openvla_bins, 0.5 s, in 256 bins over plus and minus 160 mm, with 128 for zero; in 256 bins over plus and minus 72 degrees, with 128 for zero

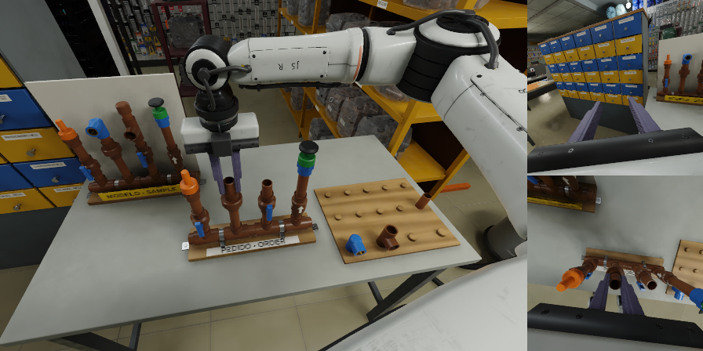R -75 23 505, 0 70 71, 99 -11 11, 24. L -584 230 283, -58 -41 70, 81 -42 42, 62. Base. Head -24 45. Camera 606, 0 -71 -71

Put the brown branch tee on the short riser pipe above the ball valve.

128 126 126 128 128 128 91 128 128 128 128 128 128 124 128 128 128 128 128
